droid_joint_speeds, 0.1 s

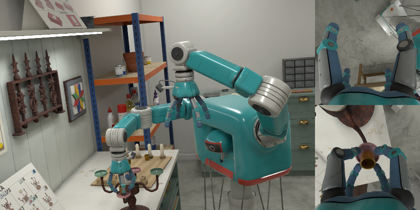R joints 93 17 -75 54 92 -91 -23, 543 -23 181, -1 -2 -100, 19 98 -2, 40, tips 0 -27 123, 27 0 123, 0 27 123, -27 0 123. L joints 119 72 -72 92 -55 115 -34, 384 274 490, 0 0 -100, 0 -100 0, 126, tips 0 73 123, 73 0 123, 0 -73 123, -73 0 123. Torso joints 451. Base. Camera 891 1271 774, -37 -91 -20, -91 39 -9

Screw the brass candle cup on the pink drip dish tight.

[0.11, -0.05, -0.12, -0.14, 0.16, -0.02, -2.10, 0.68, 0.000, 0.000, 0.000, 0.000, 0.000, 0.000, 0.000, 0.000, 0.000, 0.000, 0.000, 0.000, 0.02, 0.00, 0.01, -0.03, 0.01, 0.03, -0.01, 0.00, 0.000, 0.000, 0.000, 0.000, 0.000, 0.000, 0.000, 0.000, 0.000, 0.000, 0.000, 0.000, -0.012, 0.000, 0.000, 0.00]
